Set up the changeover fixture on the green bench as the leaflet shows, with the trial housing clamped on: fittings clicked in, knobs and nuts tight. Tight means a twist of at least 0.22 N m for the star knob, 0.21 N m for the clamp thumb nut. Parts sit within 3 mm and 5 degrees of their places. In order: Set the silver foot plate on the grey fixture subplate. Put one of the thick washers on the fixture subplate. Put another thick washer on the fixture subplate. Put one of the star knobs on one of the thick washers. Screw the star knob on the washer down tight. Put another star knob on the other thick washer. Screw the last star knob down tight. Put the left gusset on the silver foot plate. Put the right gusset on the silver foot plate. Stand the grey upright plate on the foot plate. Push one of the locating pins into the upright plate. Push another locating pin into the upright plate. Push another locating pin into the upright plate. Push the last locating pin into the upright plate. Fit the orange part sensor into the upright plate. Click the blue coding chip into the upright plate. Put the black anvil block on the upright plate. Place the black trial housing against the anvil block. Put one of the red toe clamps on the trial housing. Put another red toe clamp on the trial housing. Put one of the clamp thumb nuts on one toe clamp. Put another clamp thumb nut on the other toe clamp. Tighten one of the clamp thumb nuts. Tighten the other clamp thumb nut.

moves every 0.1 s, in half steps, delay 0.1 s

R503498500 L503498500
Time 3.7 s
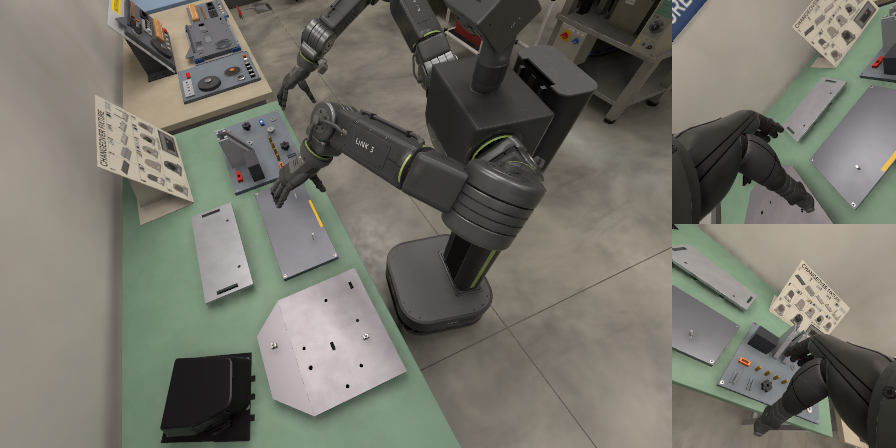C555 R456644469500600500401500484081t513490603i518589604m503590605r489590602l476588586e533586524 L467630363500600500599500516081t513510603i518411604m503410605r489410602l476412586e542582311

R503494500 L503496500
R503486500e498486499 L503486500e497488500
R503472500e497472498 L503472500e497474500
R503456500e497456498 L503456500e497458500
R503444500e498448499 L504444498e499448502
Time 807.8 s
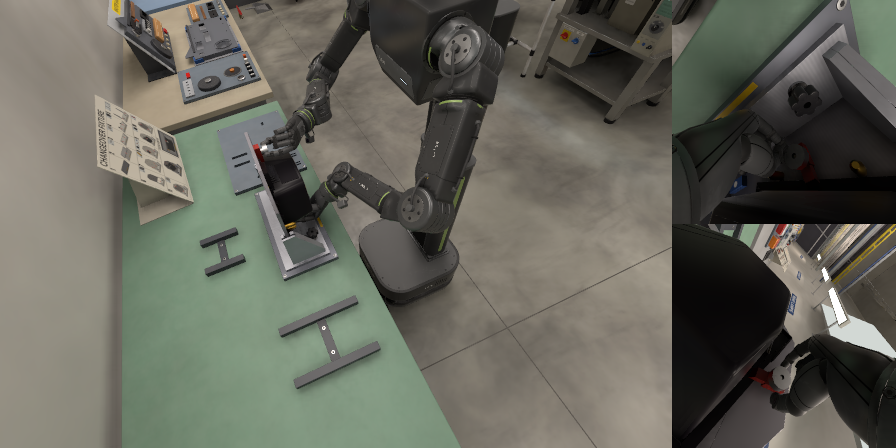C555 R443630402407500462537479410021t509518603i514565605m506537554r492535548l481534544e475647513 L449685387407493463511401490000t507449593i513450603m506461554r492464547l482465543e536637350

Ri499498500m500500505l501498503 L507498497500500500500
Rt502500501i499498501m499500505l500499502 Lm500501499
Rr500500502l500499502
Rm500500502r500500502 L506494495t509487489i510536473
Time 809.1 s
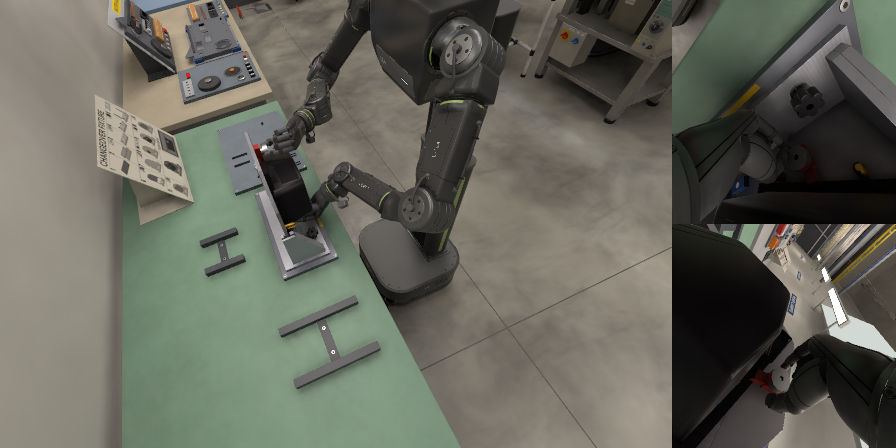C555 R443630402407500462537479410022t512515605i513563606m506537562r492534555l482532549e475647513 L450685387407494464510401490000t509459596i515450606m506460551r492463544l481463541e536637351

R502500497502500501500 L503496495t505483491i507533478m500502504r500501504
R501502498503500502500 L511496498t506471481i506541466m500501503r500501501l500500501
R504502498505500503500 L516492502502500504500t504482490i503535475m500501502r500500501l500500501
R510500503505500503500 L522488503507500505500t502508504i503511494m500501504r500500503
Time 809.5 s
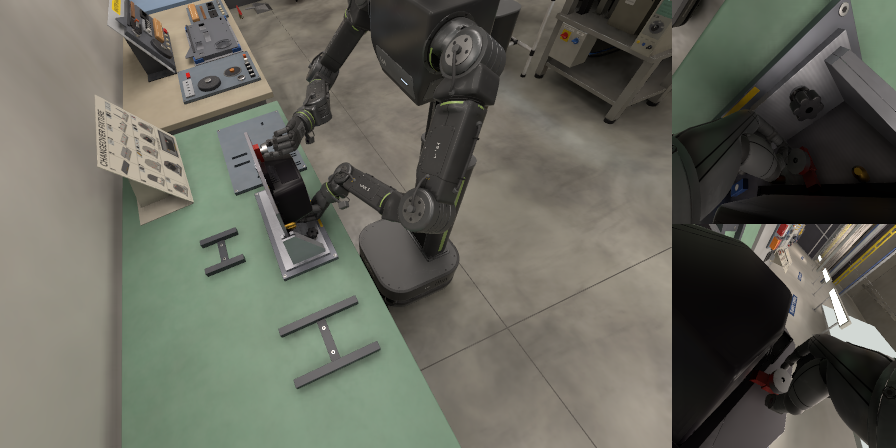C555 R442630401407500462537480409023t512515605i513564606m505537562r492534555l482532549e475647513 L451686387407494463510401490000t511454594i514451605m506462554r491465548l482465543e536637351

L523486502516500509500t501529509i500489501m500501506r500501507l501501503
L518486496525500513500t500531508i498483501l501502505
L510490493527500514500t500524506m499500504
L506492492524500512500t500511502l500501503
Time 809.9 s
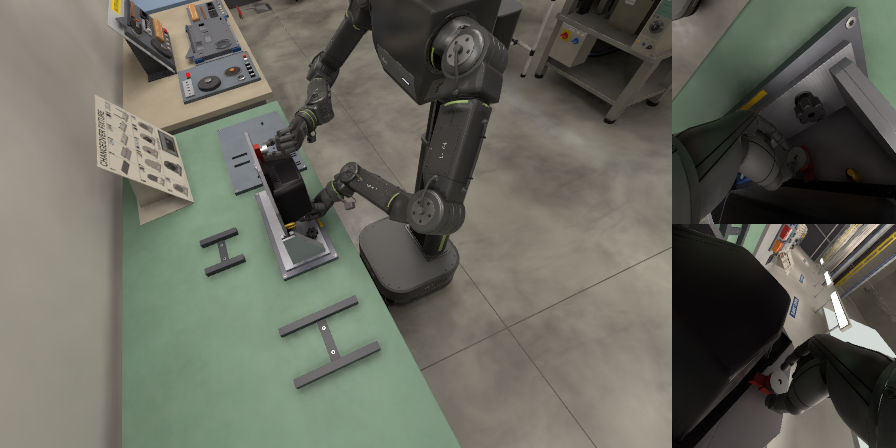C555 R444630402407500462537482409023t512515605i513564606m505537562r492534555l482532549e474646513 L454684387408493463515403480015t512480603i514440605m506463560r492466554l482467547e540637349

L503494495516502509500r500501501
Lm500500501l500500501
Ll500500501
hold
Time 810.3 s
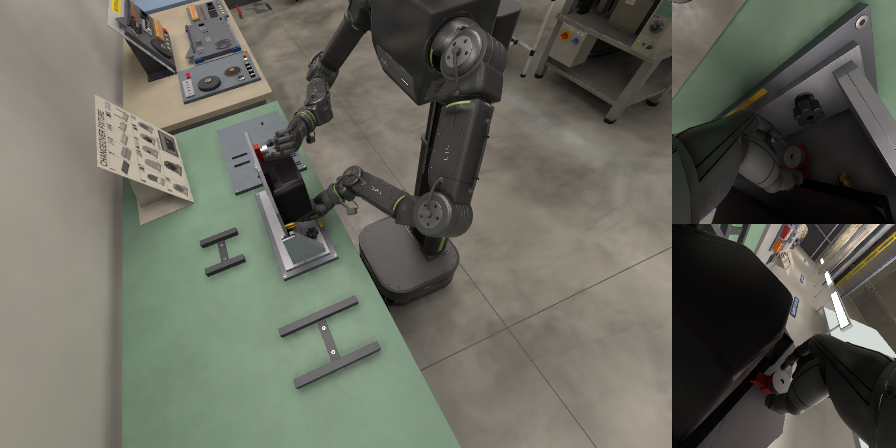C555 R444630402407500462537482409023t512515605i513564606m505537562r492534555l482532549e474646513 L454683386408492463520406472024t512486604i513435605m505463562r492466555l482467549e543636347

L502500501500500500500
L502500501
L500500503504500501500
L500498503512500504500
L500498500521502508500
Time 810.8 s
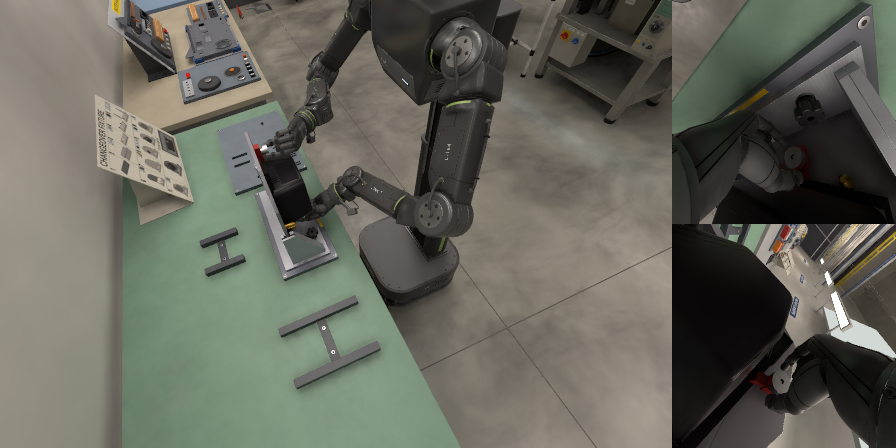C555 R444631402407500462537482409023t512515605i513564606m505537562r492534555l482532549e474646513 L454683386408492463520407470024t512486604i513435605m505464562r492467555l482467550e544636347

L501496498528502512500
L500496497534502514500
L498498499537504517500
L498498499538504515500
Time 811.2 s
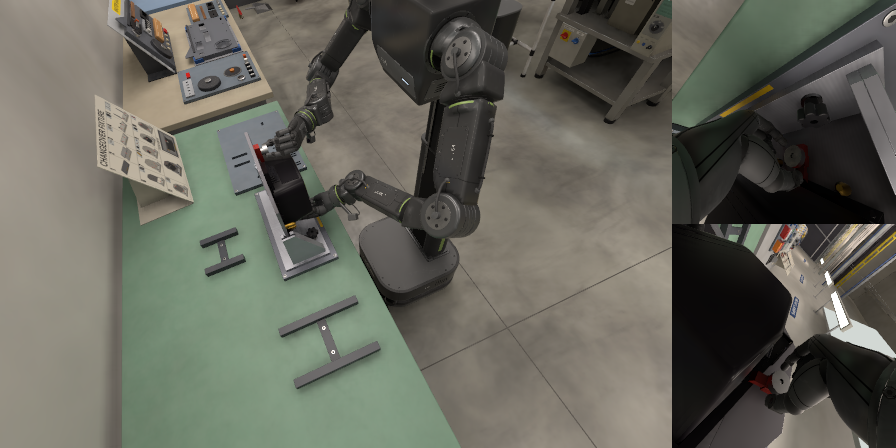C555 R444630402407500462537482409023t512515605i513564606m505537562r492534555l482532549e474646513 L454683386408492462526414455024t512486604i513435605m505464562r492467555l482467550e547636346

L500498500538504515500
L500496500536504515500
L500498500530504514500
L497498498520502509500
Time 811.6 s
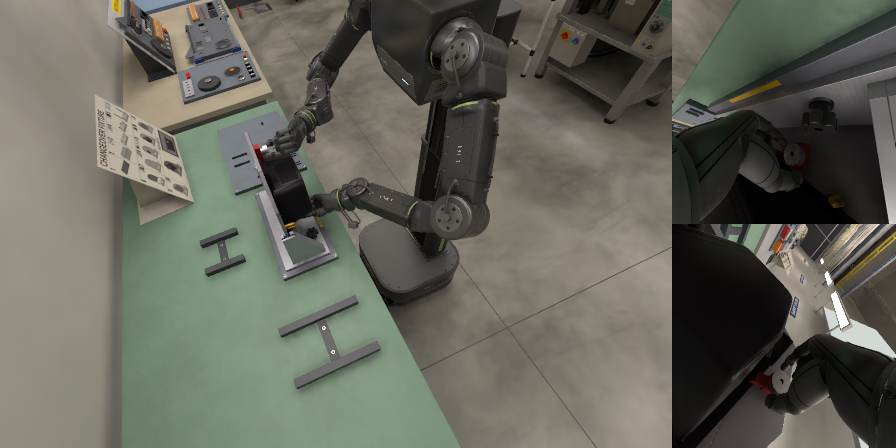C555 R444630402407500462537482409023t512515605i513564606m505537562r492534555l482532549e474646513 L454683385408492462532429437024t512486604i513435605m505464562r492467555l482467550e552637345

L492498497513502506500
L488498496
L486498495
hold
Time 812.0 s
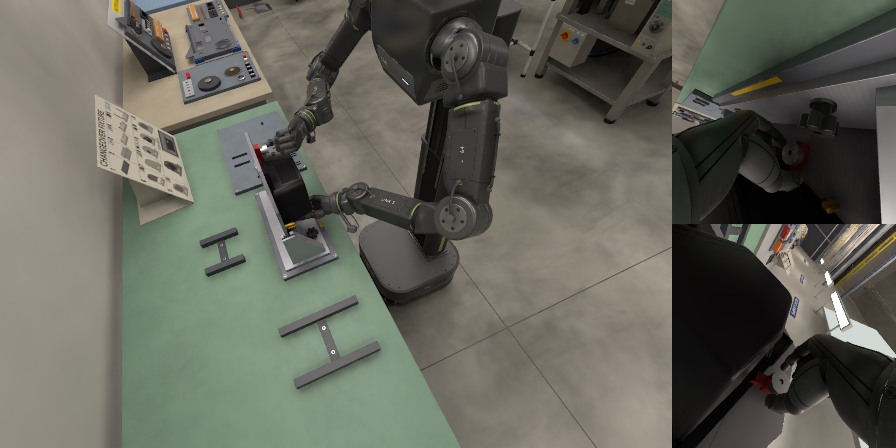C555 R444630402407500462537482409023t512515605i513564606m505537562r492534555l482532549e474646513 L452683385408492463533435432024t512486604i513434605m505463562r492467555l482467550e554638346

L496498499i500501500
Li500502500
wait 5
Li499502499
L499500502
Li500503500
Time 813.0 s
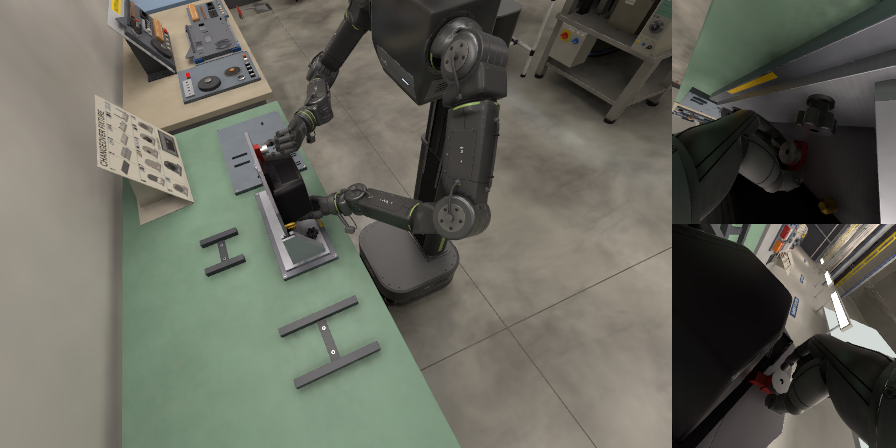C555 R444630402407500462537482409023t512515605i513564606m505537562r492534555l482532549e474646513 L451683384408492463533435432024t512486604i513435605m505463562r492467555l482467550e553638346

hold
L502498501
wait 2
R500500503 L500498503
R498502503 L499500504e491498499
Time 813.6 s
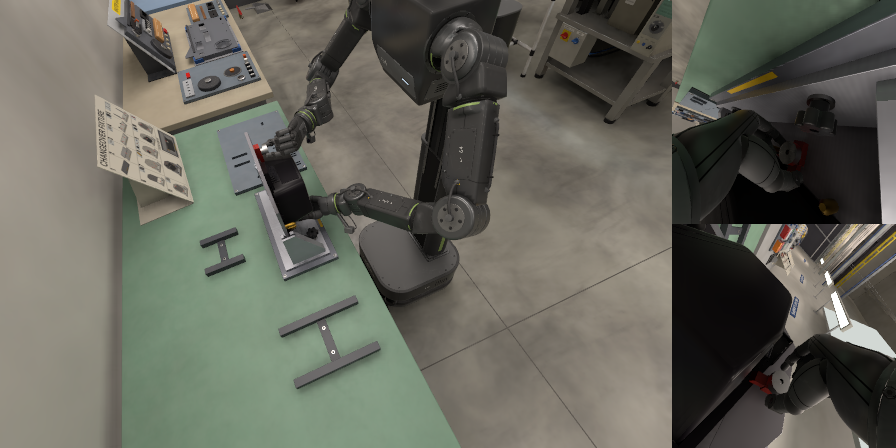C555 R444630402407500462537482409023t512515605i513564606m505537562r492534555l482532549e474646513 L451683384408492463533435432024t512486604i512436605m505464562r492467555l482467550e553638346

hold
Li500501500
R500500503
Li500499500
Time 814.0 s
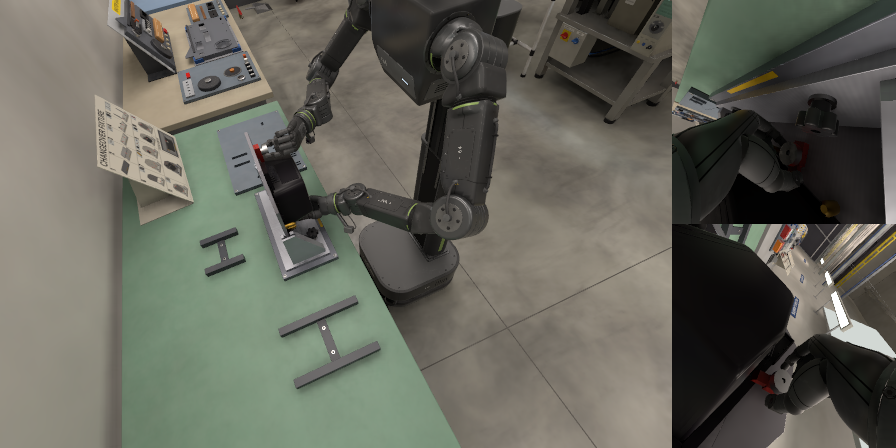C555 R443631402407500462537482409023t512515605i513564606m505537562r492534555l482532549e474646513 L450683385408492463533435432023t512486604i512437605m505464562r492467555l482467550e552638346

Rt500504500i500496500 Lt500497500i500503500
Rt500506500i500494500 Lt500495500i500505500
Ri500494500
Rt500505500 Lt500496500i500500499
Rt500505500i500498500 Lt500496500i500500499
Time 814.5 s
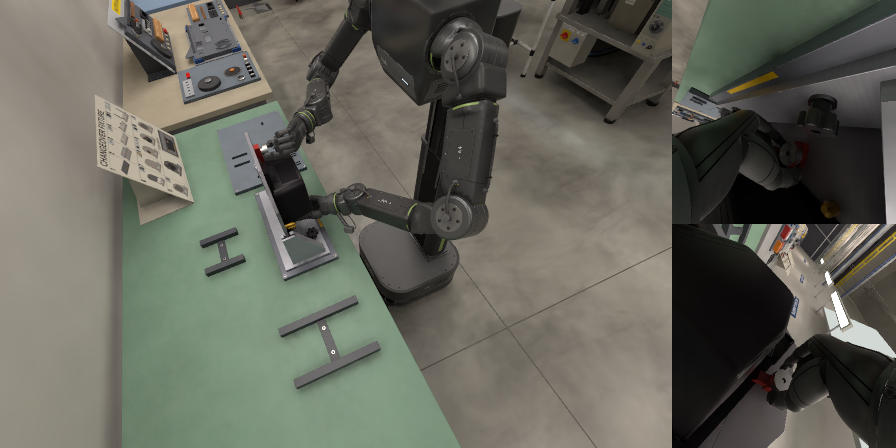C555 R443631402407500462537482409016t512520605i513560606m506537562r492534555l482532549e474646513 L450683385408492463533435432018t512482604i512438606m505464562r492467555l482467550e552638346

Rt500505500
Rt500501499i500496499 Lt500496500i500499500
Rt502516495i503479494m500500499r500500499l501501500 Lt500496500
Rt504531486i506465484m500500497r500500498l501501498
Rt506543474i509455471 Lt500497500
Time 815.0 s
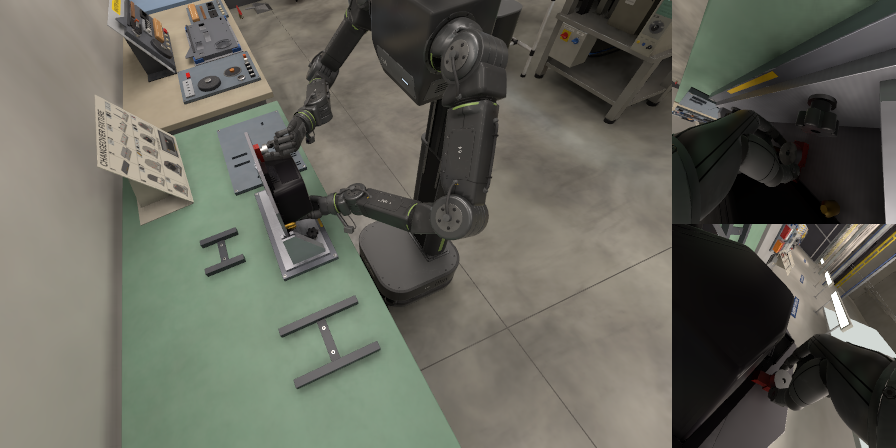C555 R443631402407500462537482409012t513523604i513558606m506537561r492534555l482533549e474646513 L450683385408492463533435432014t512477604i512436605m505463562r492467555l482467550e552638346

Rt506543473m500500497r500500497 Lt502485495i502516497m500500499r500500499l500500499
Rt506543473i509456471m500500497l500500498 Lt504473489i504528491m500500497r500500497l501500498
Rt506543473i509455470r500500498 Lt503478492i503522494
Rt506541473i510453469m500500497r500500498l500500498 Lt503475490i503525492m500500497l501499498
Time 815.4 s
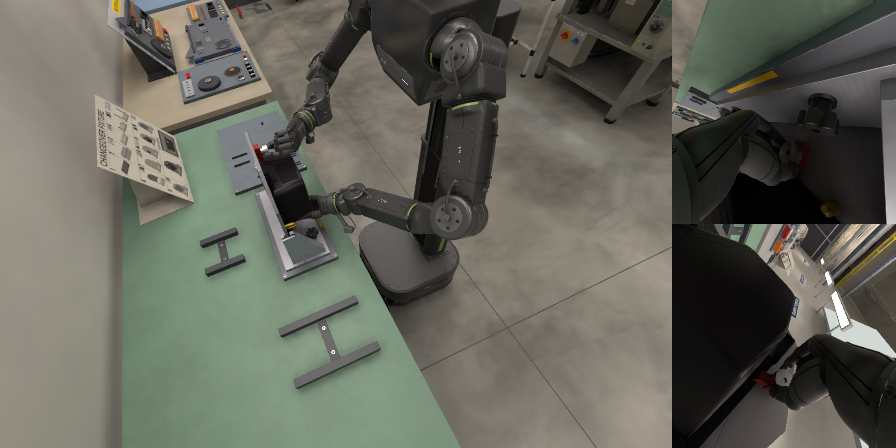C555 R443631402407500462537482409009t513526603i513559605m506537557r492534552l482533547e474646513 L450683385408492463533435432011t512475604i513440605m505463560r492467554l482467549e552638346

Lt504470486i504529489m500500497r500500498l501500498
R504496501494500498500i510453468m500500498r500500498l500501498 L503500500495498497500t504467483i504531487r500500498l500500498
R504494501488500496500m500500498r500501498 L503502500489498495500t505465482i506532486m500500497r500500498l500500498
R504492501485500494500 L504502498485498494500t506462478i507536482r500500498l500500498
R503490502485500494500 L505504496485498494500t507459474i507540478m500500498r500500498
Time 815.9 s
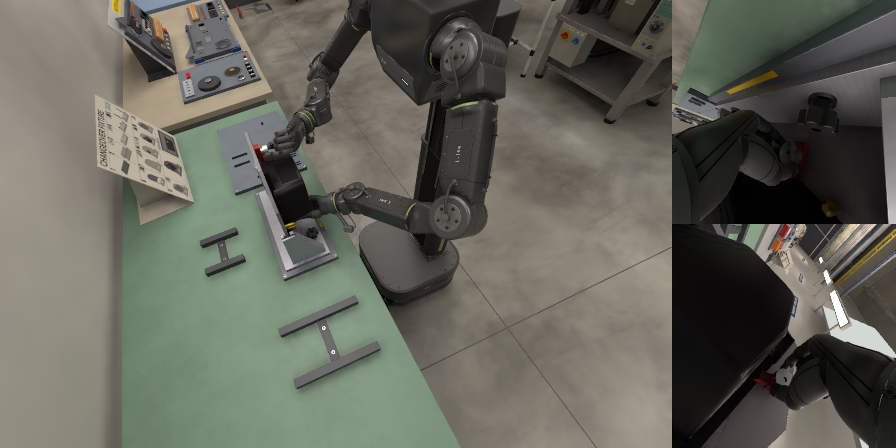C555 R443631402407500462537480409009t513527603i513560605m506537554r492534549l482534544e475647513 L450683385408492462533433433010t512474604i513440605m505463557r492467551l482467546e551638346

R504490501488500496500t506540474m500501499r500501499l500501499 L505504496489498495500t508456470i509543474m500500498r500499498l500499498
hold
Lm500499498r500499499
Li510544473r500499499l500499499
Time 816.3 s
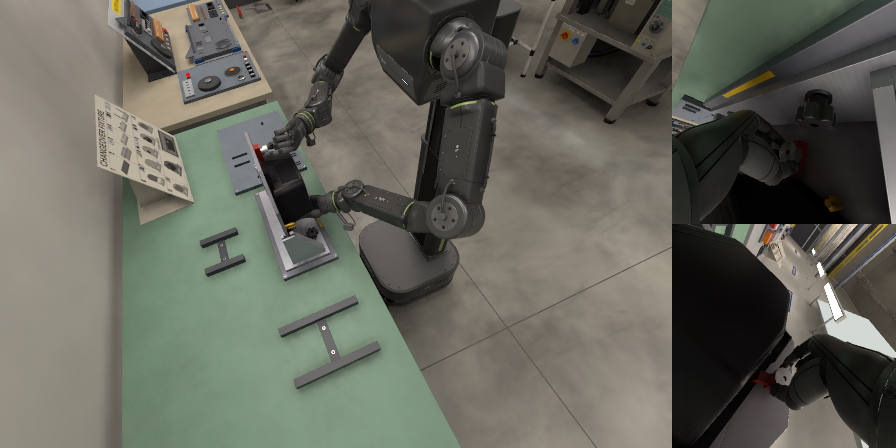C555 R443631402407500462536473411010t514527603i514560604m506538553r492535548l482535543e478650513 L450683385408492462531428438009t513473604i512439604m505463554r492466549l482466544e550637345

Rr500501499 L504506498498500499500
hold
hold
Lt506457471i509545474r499499499
R504494501494500498500 L507506497494498498500
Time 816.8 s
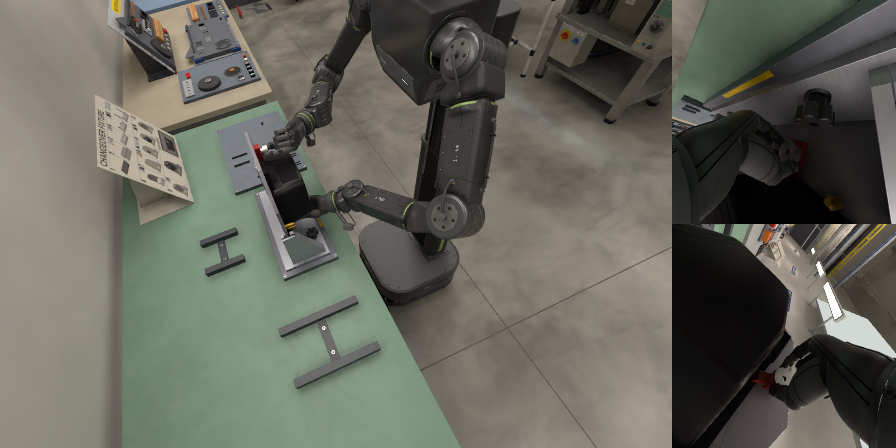C555 R443631402407500462536473411010t514527603i514560604m506538553r492536547l482535543e479650513 L450682385408492463531428438010t513473604i512439604m505462553r492465548l482465543e550637345

R503494502486500495500 L507506497486498495500
R503492502479500492500 L505506496480498491500
R503492502475500490500 L505506496476498488500
R503492502477502491500 L505506496478496489500
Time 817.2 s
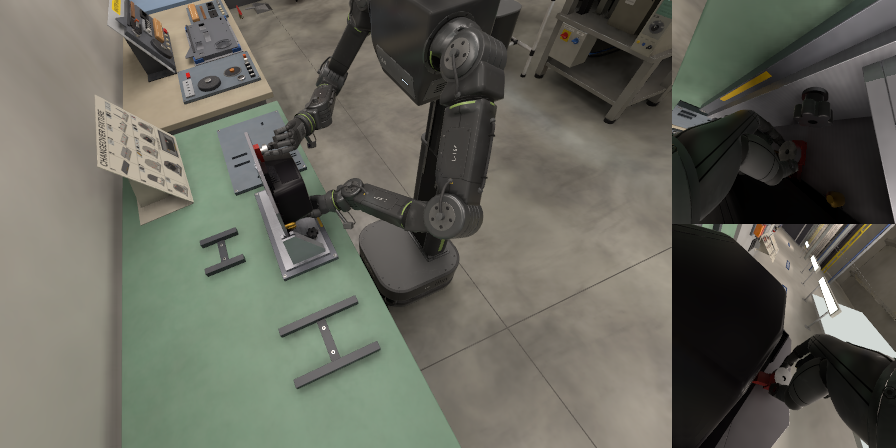C555 R443631402408500462536466413010t515527603i514560604m506538553r492536547l482535543e482652512 L450682385408492463530423443010t513473604i512439604m505462553r491464547l482465543e549636345

hold
L506506495491498496500
hold
hold
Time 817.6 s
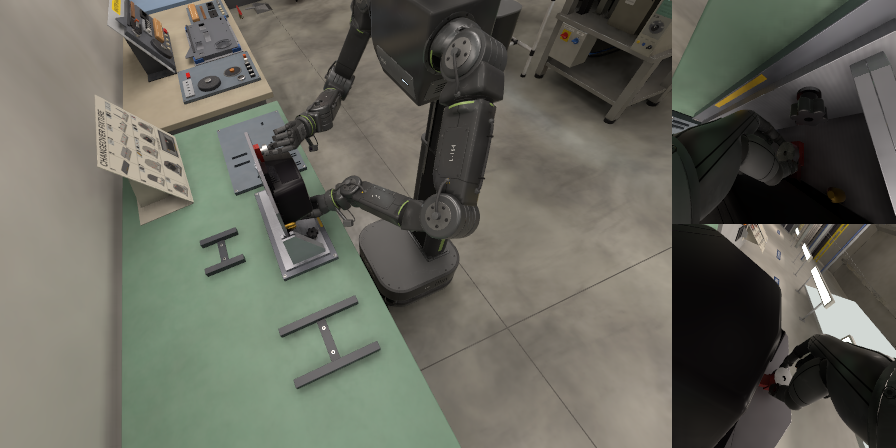C555 R443631402407500463534458416010t514527603i515560604m506538553r492536547l482535543e488655510 L450683384408492463528418450010t512473604i512438604m505462553r491464547l482465543e547636345

hold
R504492505490500497500 L506502499491498496500
R504490505480500493500 L506502499483498493500
R504490505474500491500e559526476 L506502499477496491500
R504490505474500491500t505541472i507453470e564526472 L506502499475496490500
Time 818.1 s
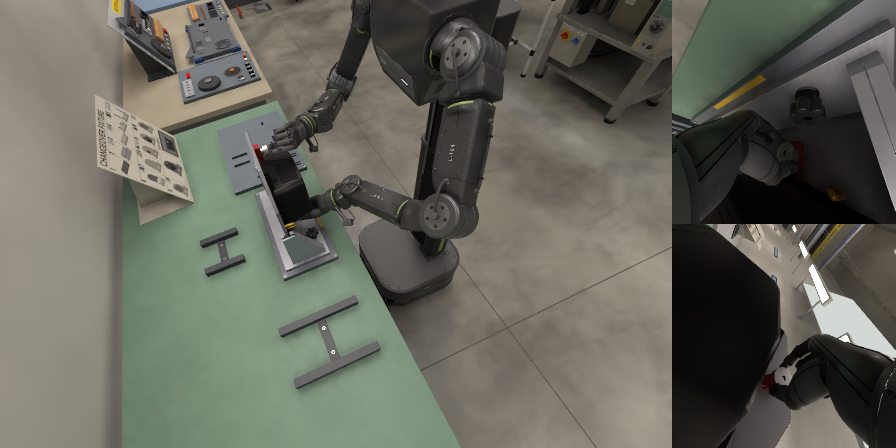C555 R443631402407500462533455417010t514527603i515560604m506538553r492536547l482535543e491657509 L450683384408492463526416453010t512473604i512438604m505462553r491464547l482465543e546635345

R503492507480500493500e549518476 L506502499481498492500
Re530510485
hold
L503502500496498499500
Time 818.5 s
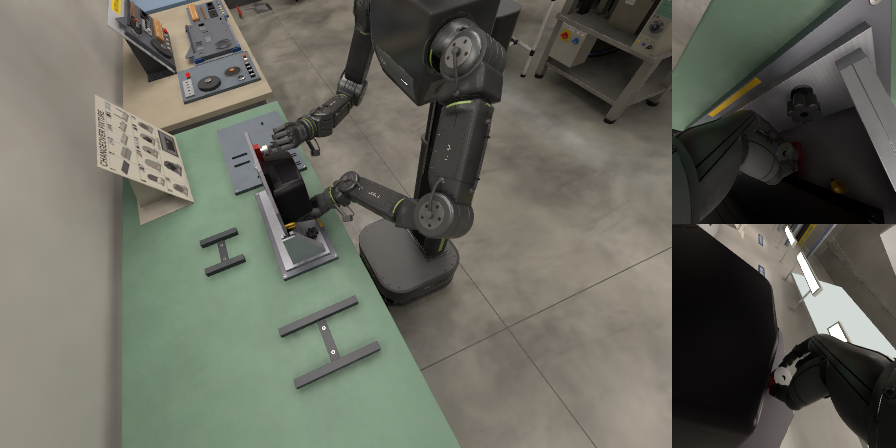C555 R443631402407500462532445423010t514527603i516560604m506538553r492536547l482535543e500660506 L451683384407492463523410462010t513472604i512438604m505462553r491464547l482465543e543635345

hold
hold
hold
R504492505t503524490i501472490 L504502501t501476489i505527491
Rt501500500i500499500 Lt499500500i500501500
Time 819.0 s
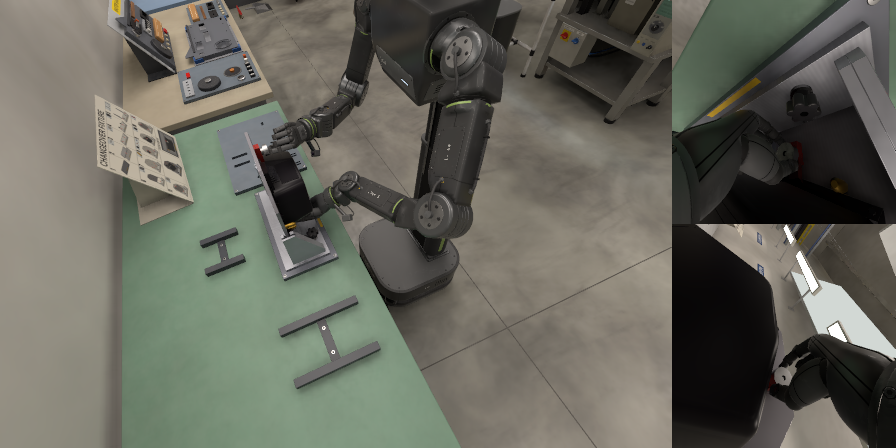C555 R443631402407500462531444423010t513527603i516560604m506538553r492536547l482535543e500660506 L451683384408492463523410463010t513472604i512438604m505462553r491464547l482465543e543635346

R504494505t500499500i500501500 L503502502502500501500t500501500i500499500
R502498504t500500499i501502500 L502500504506500502500i499498500
Rt498501499i500502500 L501500506514500505500t501500499i500498500
R504504501t499500499i500502500 L498500506521502508500t500501499i500497500
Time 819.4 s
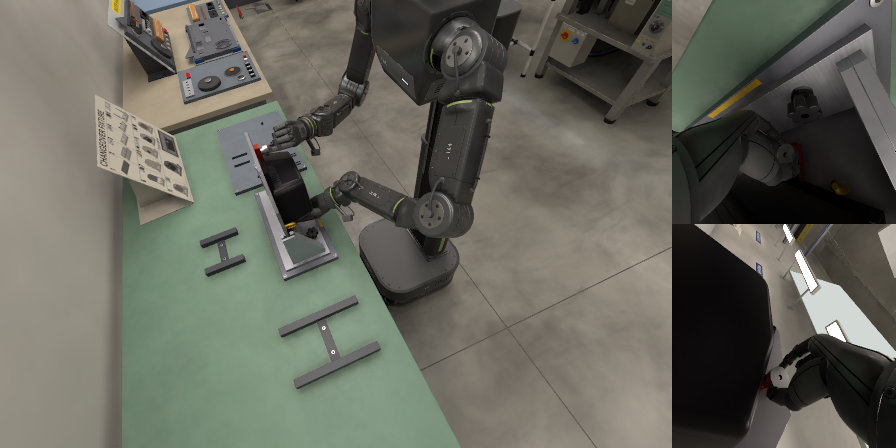C555 R443630402407499462531444424015t515523604i516562605m506538553r492536547l482535543e500660506 L451683384408492462523411462014t513476604i512436604m505462553r491464547l482465543e543635346

R515502506t499491500i499508500m500499503r500500502l500499502 L499500504526502511500t499508500i500495501m500501503r500500502l500501503
R528500512t499488500i498508500m500500505r500499503 L501500506528502512500t499511500i500497501m500501506r500501503
R539500518504500501500t499491501i497505500m500500505r500498506l501498505 L501498506528502512500t500511500i501499501m500501507r500501506l500502505
R547498521508500503500i498500500m500500505l500500503 L501498506528502512500t500504500i501502500m500500505
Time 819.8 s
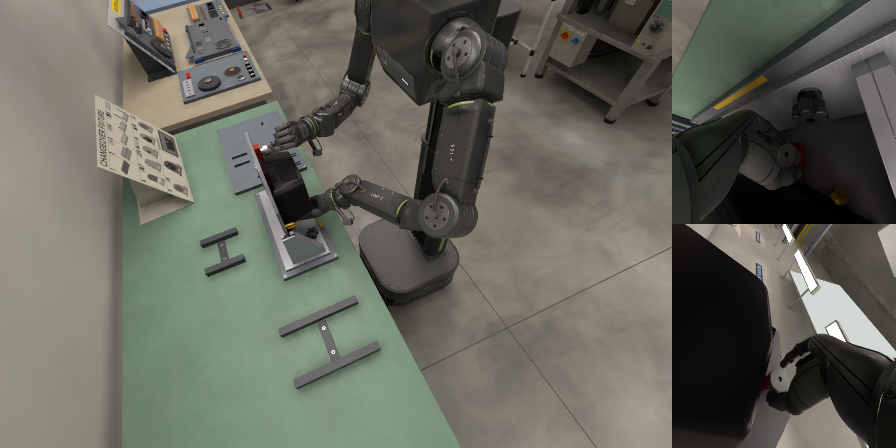C555 R445630403407500462531444424024t513516604i515569605m506537556r492536549l481534544e502661506 L450683385408492462527418450023t513483604i512431605m505463556r491465549l481466545e546636346

R551498521517500507500t500500501i499497500m500499504r500500503l500500503 L499496504528504512500i501503500m500500504l500500502
R554496521526500511500i499496500m500499504r500500502 L500496503526504511500t500498500i500503500r500500502l501500501
R557496521536500515500t500501500r500500502 L502498504519502508500l501500501
R558498522540500516500l501499502 Lt500497500i500502500r500501502l501500502
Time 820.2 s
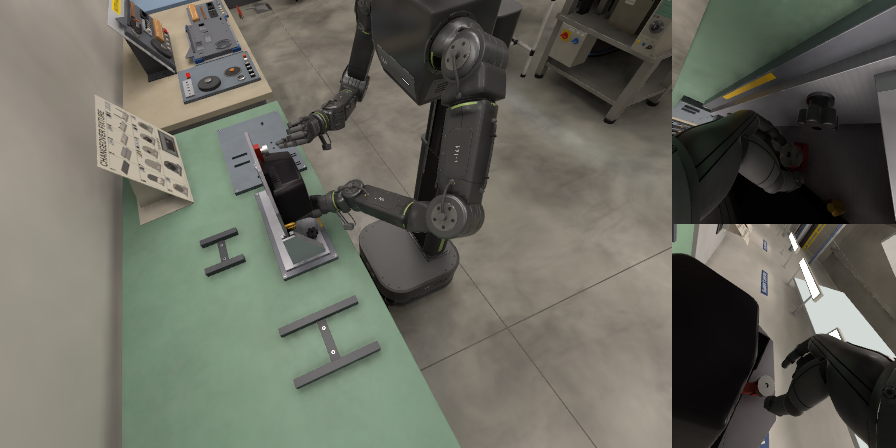C555 R453630406407500463533451419027t513512605i513568605m506536561r492534553l482534548e500660512 L450683385408492462532429437025t513487604i513434605m505464562r491465553l481467548e550638346

R561498521543500516500 Lt500495500i500505500
R558498522543500516500 Li500505500
R549498518537500514500 L502498501t500496500i500505500
R538498512526498511500 Lt500497500i500505500
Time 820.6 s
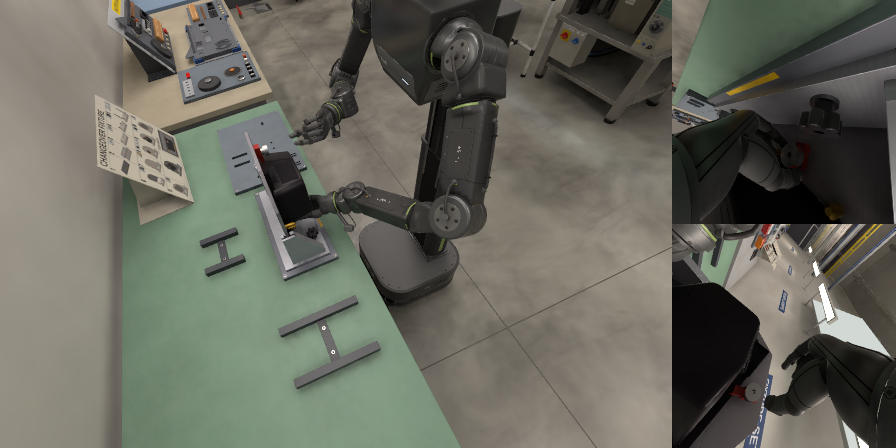C555 R462630409407500463536474410026t513513604i512566605m506536562r492534555l482533550e491655518 L450683385408492462533433434019t513483604i513438605m505464562r491466555l482467550e551639347

R523498509517498507500 Lt500497500i500505500
R512498504508500503500 Lt500497500i500501500
R505498503 L503500500497500498500t499497500
L501500498491500496500t500494499i501510498
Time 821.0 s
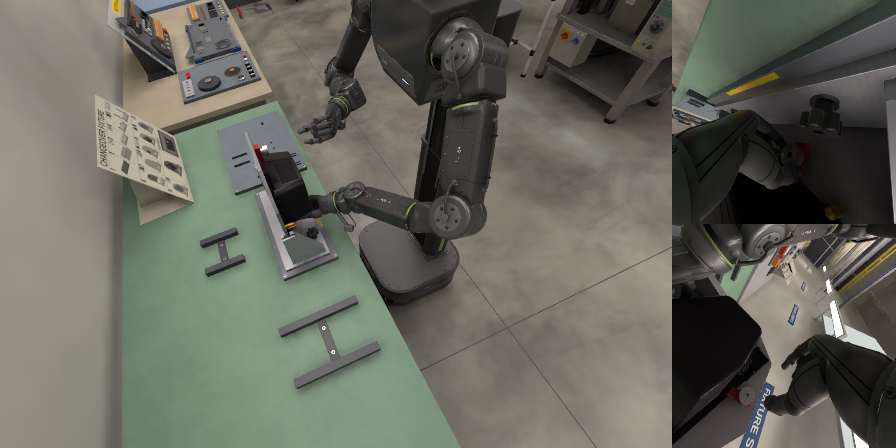C555 R467630411407500462537488408026t513513604i512566605m506536562r492534555l482533550e488654519 L450683385408492462533433434015t513480604i513441606m505464562r491466555l482467550e551639347

L502502497486500495500t501481494i503523492m500500498r500500498l500500498
L502502497486498495500t502478492i504526490m500500497
L503504495486498495500t503476491i505527489r500500497l501500498
L505504493489498495500t504472488i506531486m500500497l501500498
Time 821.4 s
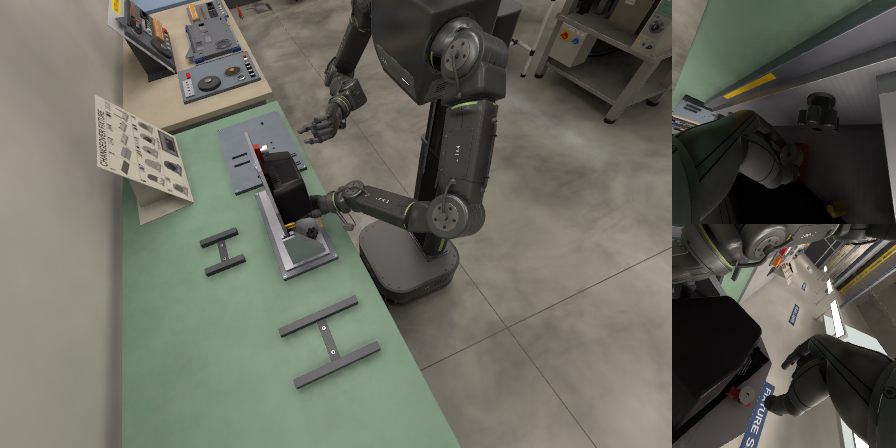C555 R467630411407500463537488408026t513513604i512566605m506536562r492534555l482533550e488654518 L450683385408492463532428438012t513478604i512443605m505464560r491466554l482467549e550638346

Lt504467485i507534483r500500498
Lt505463481i508538478m500500497r500500498l500500498
Lt505460477i509541474r500500498l500500498
Lt506457474i510544470m500500497r500500498
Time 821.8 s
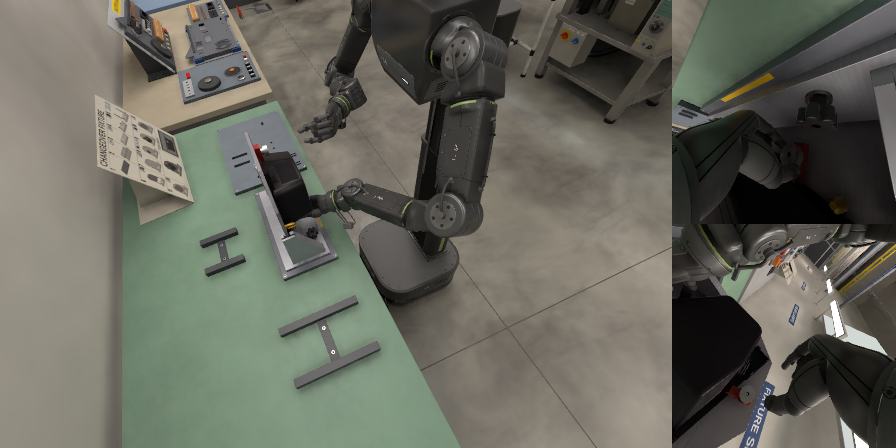C555 R467630411407500463537487408026t513513604i512566605m506536562r492534555l482533550e488654518 L450683385408492463530425441011t513477604i512443605m505464557r491467551l482467546e549637346

Lr500499498l500499498
Lm500500498r500499498
Lm500499498r500499498l500499498
hold
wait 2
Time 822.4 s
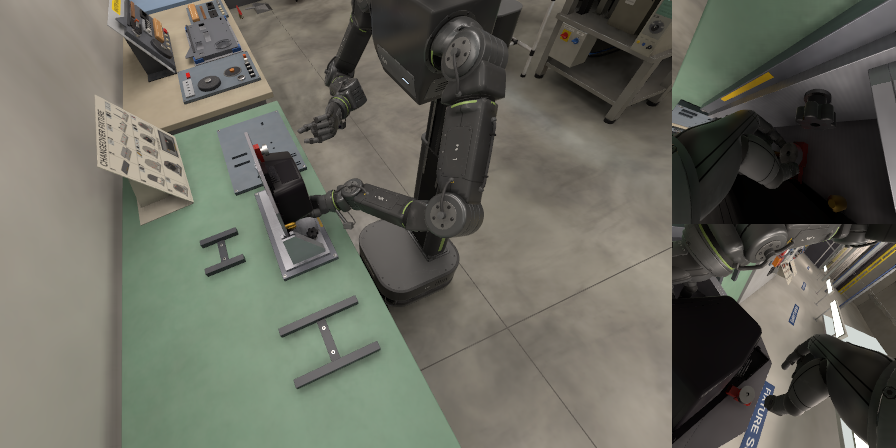C555 R467630411407500463537487408026t513513604i512566605m506536562r492534555l482533550e488654518 L450683385408492463530425441011t513476603i512441605m505463553r492466548l482466543e549637346

R503500495 Lt506459475r500499499l500499500
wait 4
L504506498t503477491i505527490
L504504498t499500500i500501500
Lt500501500i500499500
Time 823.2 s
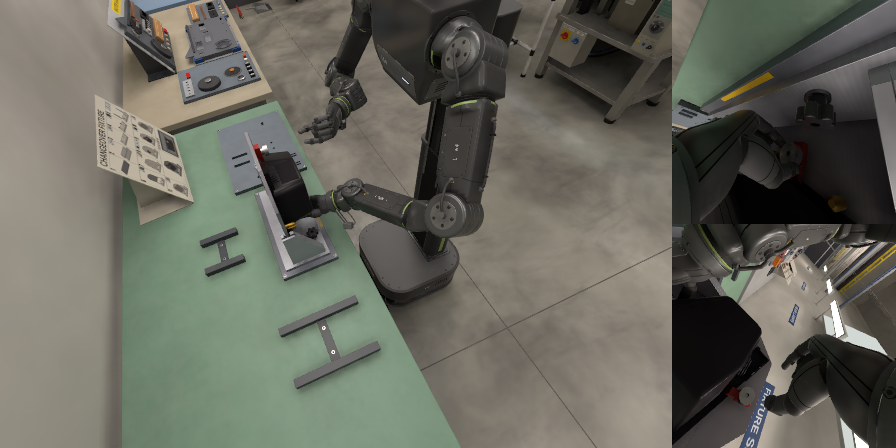C555 R467630411407500463537487408026t513513604i512566605m506536562r492534555l482533550e488654518 L450683385408492463530425441011t513476603i512442605m505463553r492465547l481465543e549637346

L503500500i500498500
Lt501500500i500498500
L504498505t501501500i500498500
L514500508t501510500i500493500m500501504r500500502l501502502e500496497
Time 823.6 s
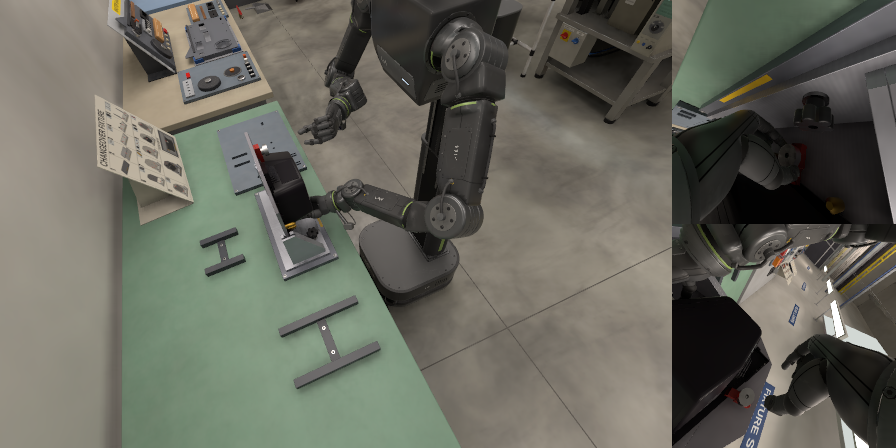C555 R467630410407500463537488408026t513513604i512566605m506536562r492534555l482533550e488654518 L450684385408492462530425441016t512479604i512438605m505463553r492465547l481465543e549637346

L525502513m500500505r500501503l500501502e507498497
L534502514t500506500i501496500m500500505r500501506l500502504
L542502517498500499500i501501500m500500505r500501505l500500503
L555500522496500499500m500500504
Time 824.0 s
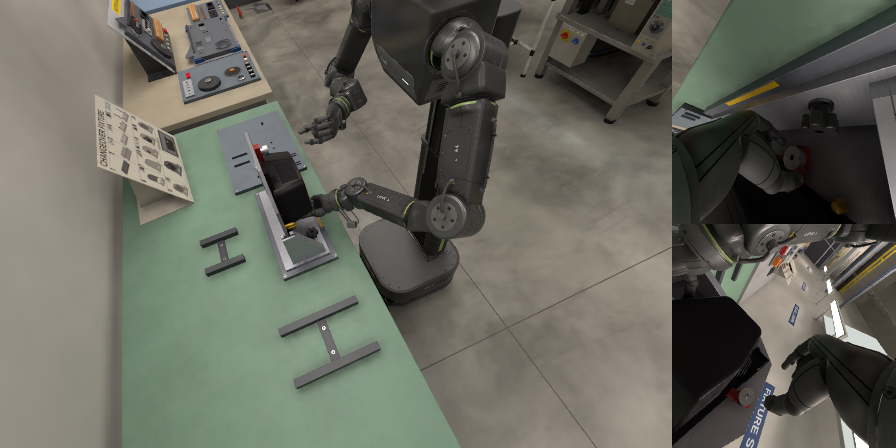C555 R467630410407500463537488408026t513513604i512566605m506536562r492534555l482533550e488654518 L453684386408492462530425442027t513487604i512432605m505463557r492466550l481466545e550637346

L569498527494500498500m500500503r500500502l501500501
L583498532492500497500m500500502r500500502l500500501
L591496535490498497500l500500501
L594496537490498497500l500500501
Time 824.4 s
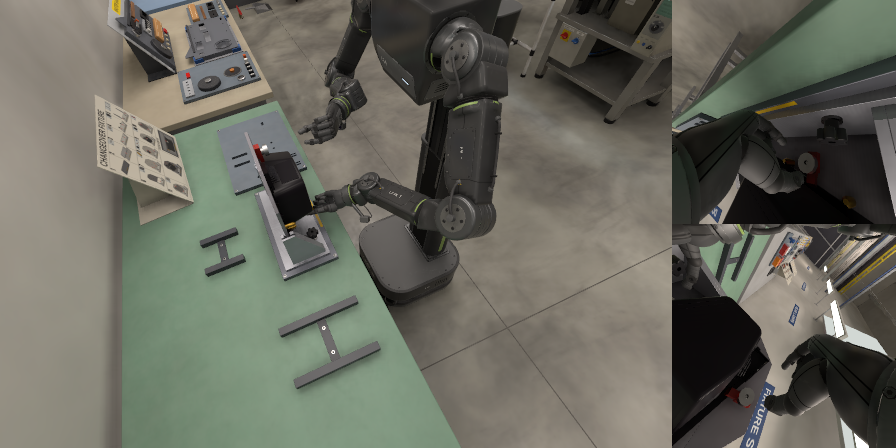C555 R467630410407500463537488408026t513513604i512566605m506536562r492534555l482533550e488654518 L464684390408493462529423444026t513487604i513434605m505463562r492466554l482466548e556637345

L594498537490498497500l500500501
L580498532
L560498526494500498500
L536498515l501501501
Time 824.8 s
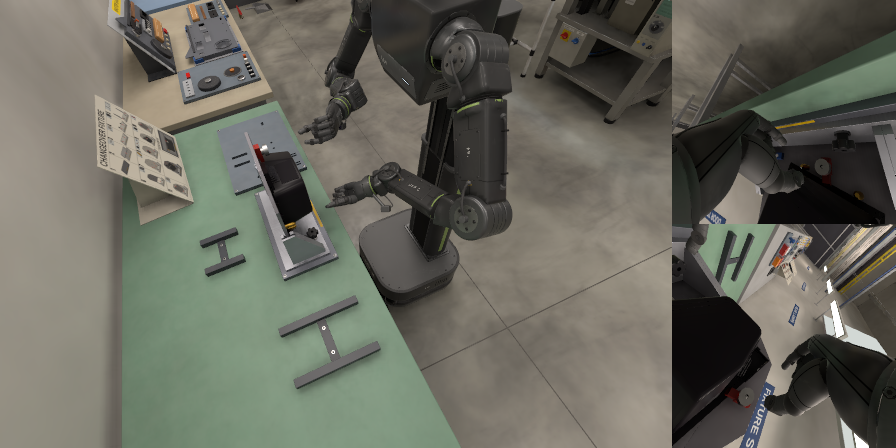C555 R467630410407500463537488408026t513513604i512566605m506536562r492534555l482533550e488654518 L479684396408492462528419448026t513487604i513434605m505463562r492466555l482466549e563638346

L519498508
hold
hold
hold
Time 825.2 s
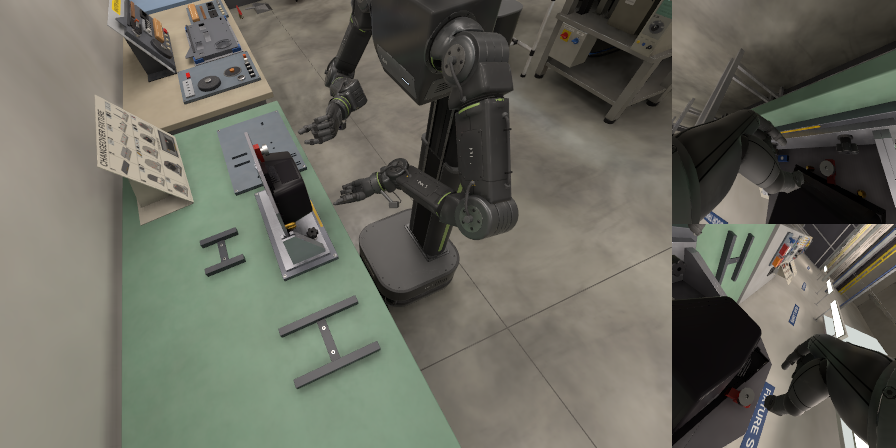C555 R467630410407500463537488408026t513513604i512566605m506536562r492534555l482533550e488654518 L483683398408492462527418449026t513487604i513434605m505463562r492466555l482467550e565639346

hold
hold
hold
hold
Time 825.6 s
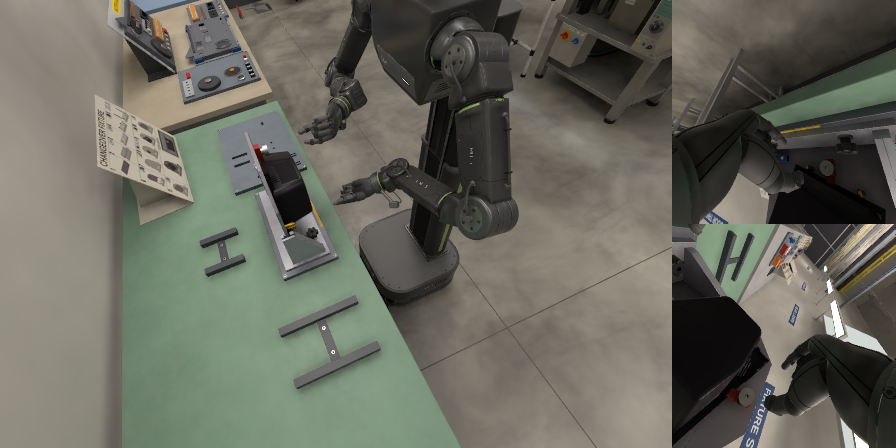C555 R467630410407500463537488408026t513513604i512566605m506536562r492534555l482533550e488654518 L483683398408492462527418449026t513487604i513434605m505463562r492466555l482467550e566639346

hold
hold
hold
hold
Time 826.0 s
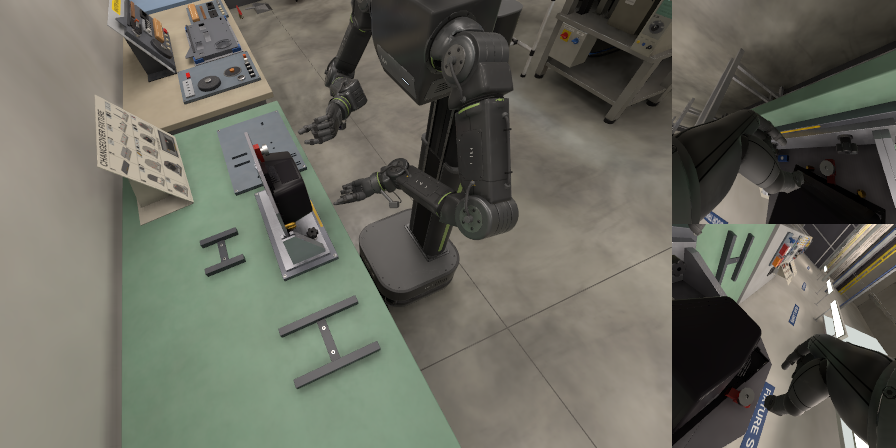C555 R467630410407500463537488408026t513513604i512566605m506536562r492534555l482533550e488654518 L483683398408492462527418449026t513487604i513434605m505463562r492466555l482467550e565639346

done
